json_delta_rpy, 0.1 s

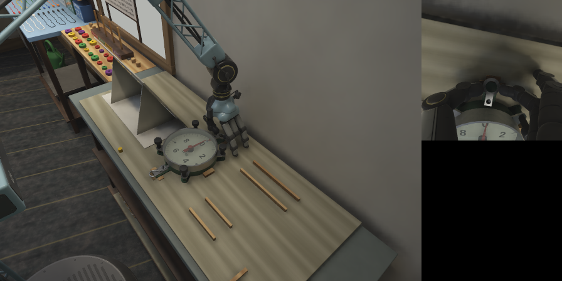R 781 -18 30, 1 -5 -100, 11 -99 5, 27, tips 0 -27 158, 30 94 176, 0 23 160, -30 95 176. Camera 268 -573 722, 46 56 -69, 78 -63 1

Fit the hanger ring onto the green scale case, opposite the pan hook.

{"arm": {"grip": 0.08, "thumb": {"thumb_x": 0.0, "thumb_y": -3.8, "thumb_z": 2.3}, "middle": {"middle_x": 0.0, "middle_y": 6.7, "middle_z": 3.4}}}
